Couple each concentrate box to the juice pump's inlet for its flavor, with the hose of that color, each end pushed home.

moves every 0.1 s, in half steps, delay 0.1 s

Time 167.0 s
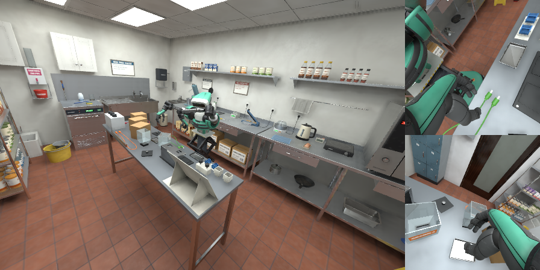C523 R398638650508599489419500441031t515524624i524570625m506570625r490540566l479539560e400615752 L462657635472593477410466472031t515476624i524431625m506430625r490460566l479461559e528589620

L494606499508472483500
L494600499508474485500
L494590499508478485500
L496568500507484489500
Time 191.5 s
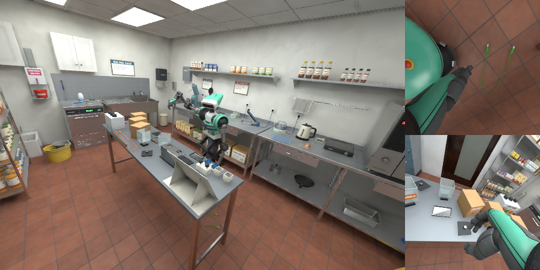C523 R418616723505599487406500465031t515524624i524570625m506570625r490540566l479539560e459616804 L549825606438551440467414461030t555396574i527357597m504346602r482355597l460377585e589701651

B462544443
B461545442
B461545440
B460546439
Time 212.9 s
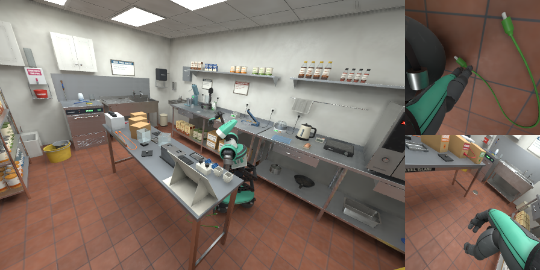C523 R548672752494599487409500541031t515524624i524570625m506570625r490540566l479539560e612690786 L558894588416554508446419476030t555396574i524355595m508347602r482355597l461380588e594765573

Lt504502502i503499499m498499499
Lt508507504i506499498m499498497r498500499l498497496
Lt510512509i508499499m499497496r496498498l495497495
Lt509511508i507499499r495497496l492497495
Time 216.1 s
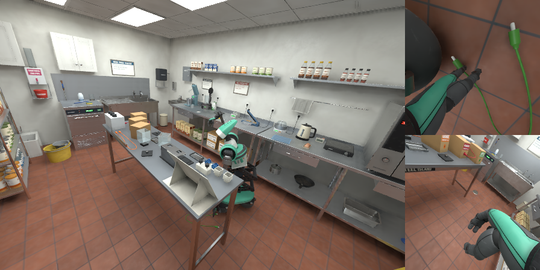C523 R548672752494599487409500541031t515524624i524570625m506570625r490540566l479539560e612690786 L559901583418557495447422466048t569412586i534354594m505343598r477352593l450376581e589770587

Lt490488490i494502502m499503504r504502503l506501502
Lt491491494i497501502m499503504r504502503l507499501
Lt492494498i497501501l506498499
Lt494497499i498501501m500503503
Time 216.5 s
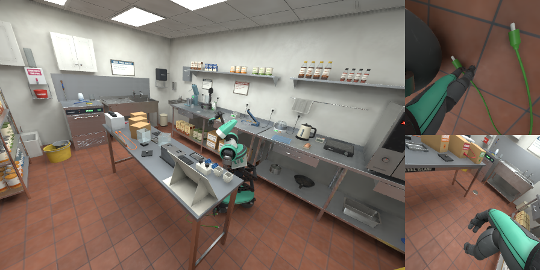C523 R548672752494599487409500541031t515524624i524570625m506570625r490540566l479539560e612690786 L559901583418558495447422466034t560399576i529356596m504345600r481354597l458378586e589770587

Lt496498500i498500500l501498498
Lt498499499i498500500
Lt500499499
hold
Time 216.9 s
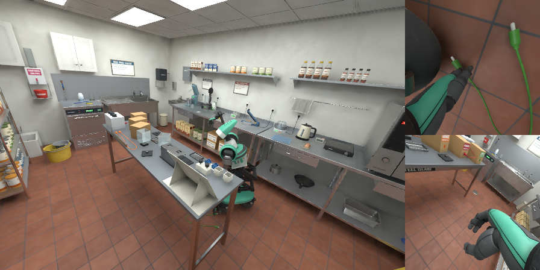C523 R548672752494599487409500541031t515524624i524570625m506570625r490540566l479539560e612690786 L559901583418558495447422466030t555397575i527356597m504346601r482355598l460376584e589770587

hold
Li500500501m501501501
Lt509505501i499501501
Lt527530514i497505505m501503503r501502501
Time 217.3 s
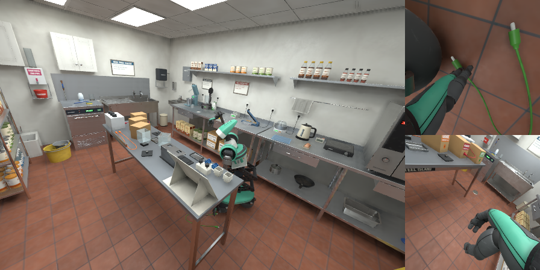C523 R548672752494599487409500541031t515524624i524570625m506570625r490540566l479539560e612690786 L559901583418557495447422466030t556396575i527356597m504346601r482355598l460376584e589770587

Lt526564530i496508506m501513507r502503502l503500500
Lt497593539i495510508m501520507r504509505l506500501
Lt452602525i496509505m501519503r504509504l508499500
Lt435580502i497506503l506498498
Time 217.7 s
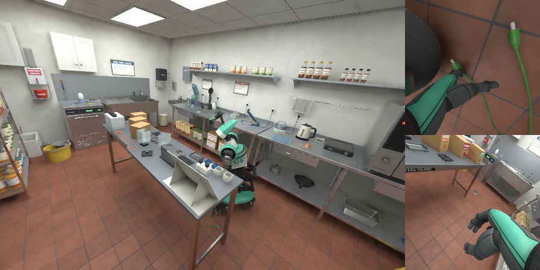C523 R548672752494599487409500541031t515524624i524570625m506570625r490540566l479539560e612690786 L559901583418557495448422466093t576473612i523366605m504363609r485362602l464376585e589770587

Lt453546490r502505501
Lt477519490r501503501
Lt492506494
Lt496502497
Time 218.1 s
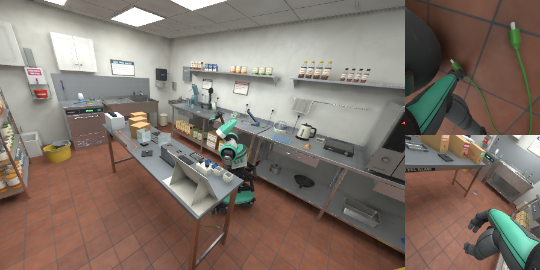C523 R548672752494599487409500541031t515524624i524570625m506570625r490540566l479539560e612690786 L559901583418557495448422466096t518535608i521371607m504370608r488369604l469375583e589770587

L512496497500496498500
L510484497498492496500
L501478494498484496500
L495482493496476496500
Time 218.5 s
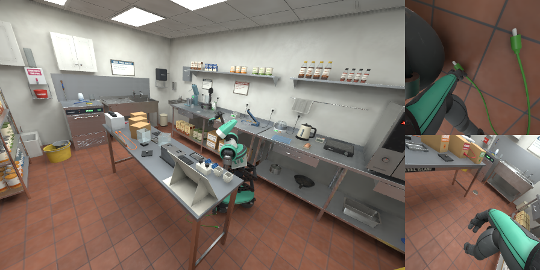C523 R548672752494599487409500541031t515524624i524570625m506570625r490540566l479539560e612690786 L561900583419559491448423464096t515536606i521371607m504370608r488369604l469375583e591769582

L503492492497472494500
L507496493497474494500e530498499
L505498494497474494500e505498494
L509498493497470492500
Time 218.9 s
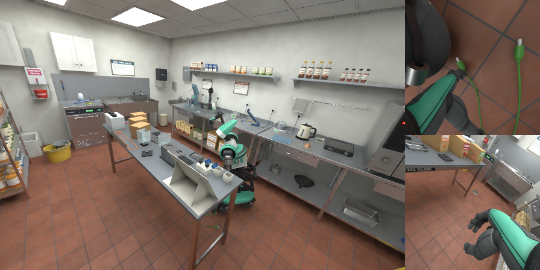C523 R548672752494599487409500541031t515524624i524570625m506570625r490540566l479539560e612690786 L561898580425562475452424456096t515536606i521371607m504370608r488369604l469375583e598767577

L507498489495466489500
L511498487495464489500
L511500487495462489500
L511500487495462489500
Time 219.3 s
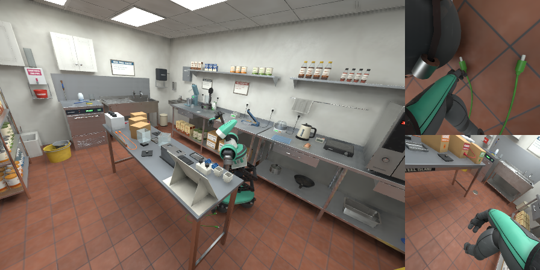C523 R548672752494599487409500541031t515524624i524570625m506570625r490540566l479539560e612690786 L564898578438565457458426448096t515536606i521371607m504370608r488369604l469375583e594766575

L511500489495462489500
L515500493495462489500
L520500498497460492500
L522500502498460496500
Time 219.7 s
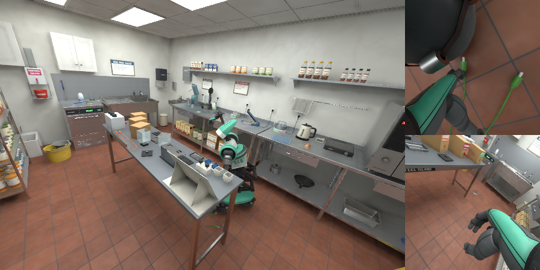C523 R548672752494599487409500541031t515524624i524570625m506570625r490540566l479539560e612690786 L567898575457567440468427440096t515536606i521371607m504370608r488369604l469375583e590766575

L526500501500460496500
L526500501500462496500
L524500501498462496500
L526500503498460498500
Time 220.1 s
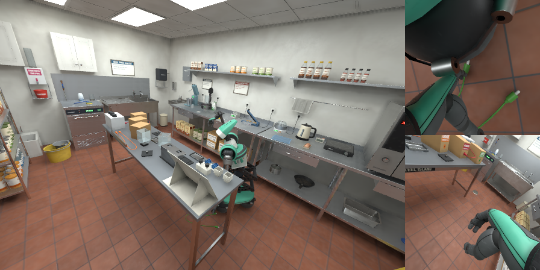C523 R548672752494599487409500541031t515524624i524570625m506570625r490540566l479539560e612690786 L573898575477568431484427433096t515536606i521371607m504370608r488369604l469375583e591766576

L526500501498460498500
L526500501500462496500
L524500501500462496500
L524500499498462496500
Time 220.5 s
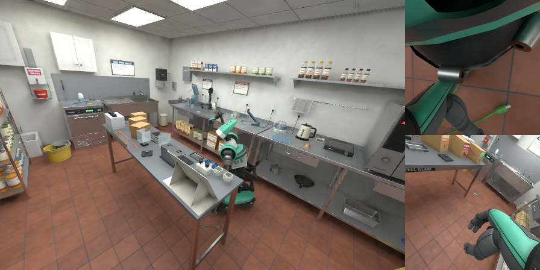C523 R548672752494599487409500541031t515524624i524570625m506570625r490540566l479539560e612690786 L579898575499568427501427432096t515536606i521371607m504370608r488369604l469375583e593767577

L522500498498466498500
L518500500500474498500
L512500499500482498500
L504500500500490500500
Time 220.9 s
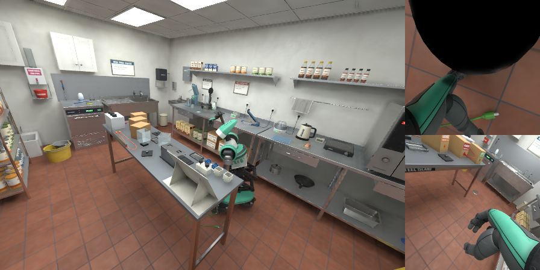C523 R548672752494599487409500541031t515524624i524570625m506570625r490540566l479539560e612690786 L584899575516568428515427434096t515536606i521371607m504370608r488369604l469375583e595767577

hold
L502498500500498500500
hold
hold
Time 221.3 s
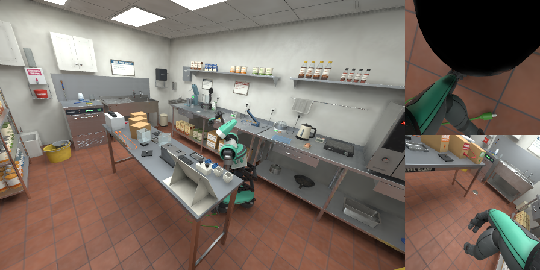C523 R548672752494599487409500541031t515524624i524570625m506570625r490540566l479539560e612690786 L585899575518568429517427434096t515536606i521371607m504370608r488369604l469375583e595767578

L500500500
hold
B502500500
B508500500
B518500500
B525500500
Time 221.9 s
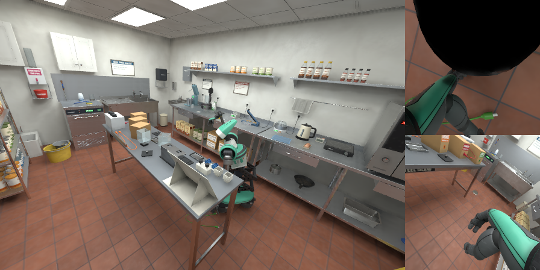C523 R547672752494599487409500541031t515524624i524570625m506570625r490540566l479539560e611690786 L583898575518568429517427434096t515536606i521371607m504370608r488369604l469375583e594767578

B527500500
B522500500
B513500500
hold
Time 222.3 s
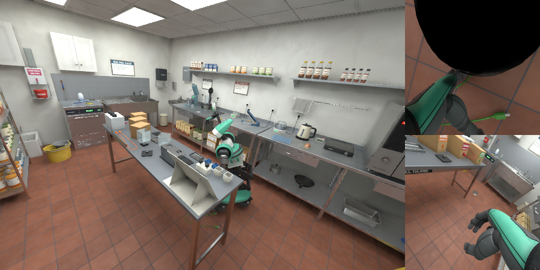C523 R536673755495599487409500541031t515524624i524570625m506570625r490540566l479539560e601690789 L573899578519568429517426434096t515536606i521371607m504370608r488369604l469375583e584767580

hold
hold
hold
hold
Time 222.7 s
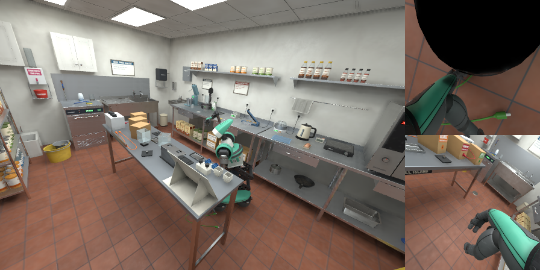C523 R537672755494599487409500541031t515524624i524570625m506570625r490540566l479539560e600690789 L573899578518568429517427434096t515536606i521371607m504370608r488369604l469375583e583767580

hold
hold
hold
L498500502500506500500
L494500501500512500500
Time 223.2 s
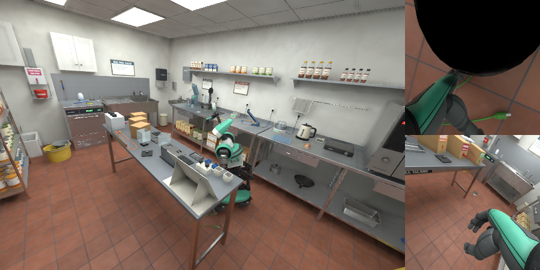C523 R537672755494599487409500541031t515524624i524570625m506570625r490540566l479539560e600690789 L573899578518568429517427434096t515536606i521371607m504370608r488369604l469375583e583767580

L488500503500522500500
L481500504500530500500
L479500504500534500500
L479500504500536500500
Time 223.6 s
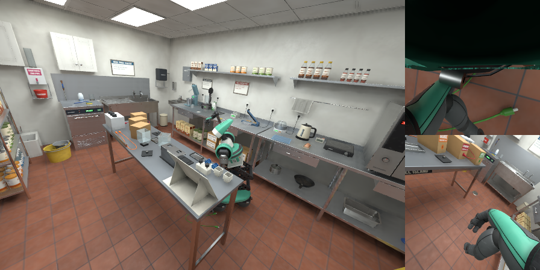C523 R537672755494599487409500541031t515524624i524570625m506570625r490540566l479539560e600690789 L570899579506568427506426432096t515536606i521371607m504370608r488369604l469375583e582767581

L481500504500538500500
L479500504500538500500
L481500504500534500500
L482500502500530500500
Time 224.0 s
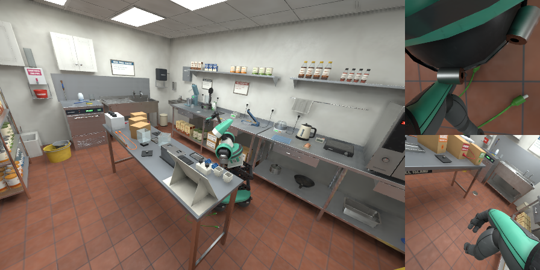C523 R537672755494599487409500541031t515524624i524570625m506570625r490540566l479539560e600690789 L565899579487568427487426434096t515536606i521371607m504370608r488369604l469375583e580767581

L486498503500524500500
L490498501500516500500
L496500500500508500500
hold
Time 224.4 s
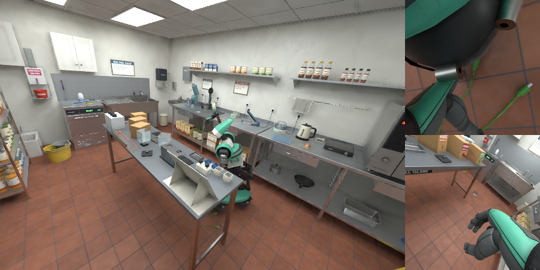C523 R537672755494599487409500541031t515524624i524570625m506570625r490540566l479539560e600690789 L562899580476568430478426436096t515536606i521371607m504370608r488369604l469375583e579767581

hold
hold
B501499503
B505496512
B512492525
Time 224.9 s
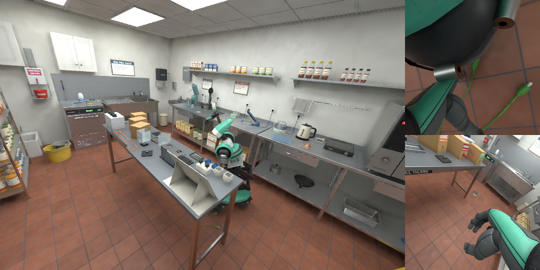C523 R536672755494599487408500540031t515524624i524570625m506570625r490540566l479539560e600690789 L562899580476567430478426436096t515536606i521371607m504370608r488369604l469375583e579767581

L500500500500500500500 B519488538
B525485550
B530482561
B533480570
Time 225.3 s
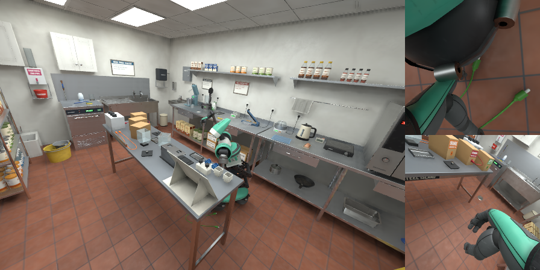C523 R518672750496599486404500529031t515524624i524570625m506570625r490540566l479539560e581690791 L564899579484568428485426434096t515536606i521371607m504370608r488369604l469375583e581767582

B536479576
B538478579
B540477580
B539477579
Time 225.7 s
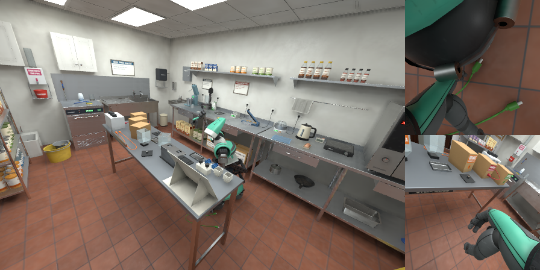C523 R487672734499599486400500508031t515524624i524570625m506570625r490540566l479539560e541690789 L569899578500568426500426432096t515536606i521371607m504370608r488369604l469375583e585767585

B537478576
B533480570
B529482561
B524485551
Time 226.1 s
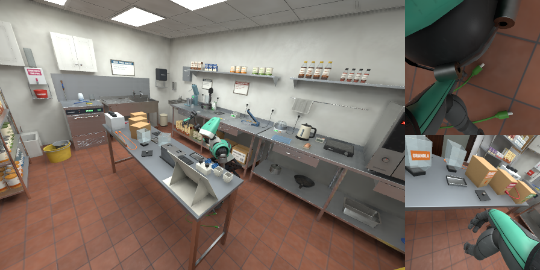C523 R460672714502599486401500487031t515524624i524570625m506570625r490540566l479539560e501690778 L574899578516567428514426434096t515536606i521371607m504370608r488369604l469375583e588767588

B519488539
B513492526
B506496513
hold
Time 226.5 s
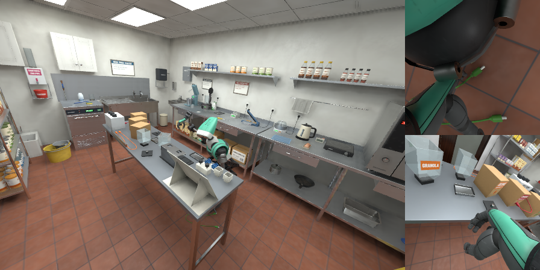C523 R449672702504599486403500477031t515524624i524570625m506570625r490540566l479539560e480690768 L576899578523567430521426436096t515536606i521371607m504370608r488369604l469375583e589767590

hold
hold
hold
hold
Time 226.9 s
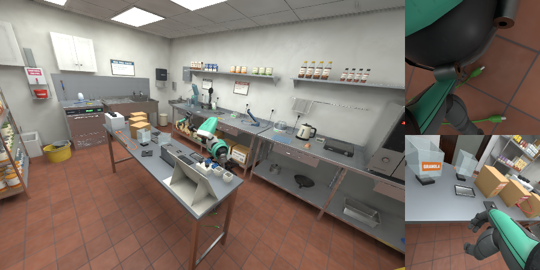C523 R450672702503599486403500477031t515524624i524570625m506570625r490540566l479539560e480690768 L576899578523567430521426436096t515536606i521371607m504370608r488369604l469375583e589767590

hold
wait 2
L504502500500498502500
L506506501498498504500
L506508501497498506500
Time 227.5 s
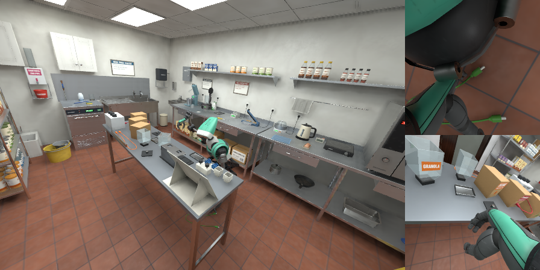C523 R450672702503599486403500477031t515524624i524570625m506570625r490540566l479539560e480690768 L577899578523568430522426436096t515536606i521371607m504370608r488369604l469375583e589767590

L504506500499496508500
L506506499499496506500
L506508499498498504500
L504508500498498504500
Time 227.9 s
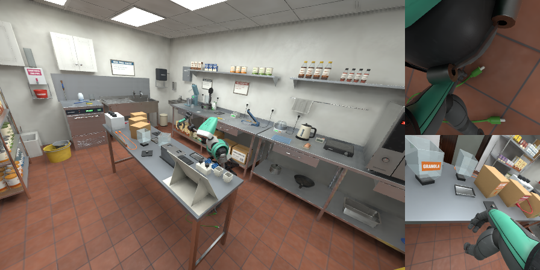C523 R450672702503599486403500477031t515524624i524570625m506570625r490540566l479539560e480690768 L578900578522568430526427437096t515536606i521371607m504370608r488369604l469375583e590768592

L502508502
L504510500
L502510500
L500510500
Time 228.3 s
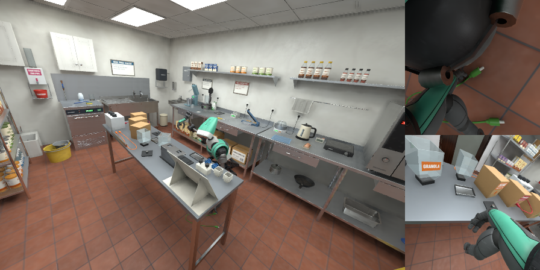C523 R450672702503599486403500477031t515524624i524570625m506570625r490540566l479539560e480690768 L579902578521567429528426438096t515536606i521371607m504370608r488369604l469375583e588769596

L498510500
L498510500
L500510500
L500512500
